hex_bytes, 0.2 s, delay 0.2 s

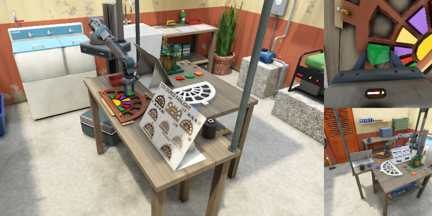R -212 832 1541, -1 100 0, -57 -1 -82, 66. Base. Camera 870, 1 53 85, 100 -3 0

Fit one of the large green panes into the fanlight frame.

7FF7FF8278017FF80F7F7800800800
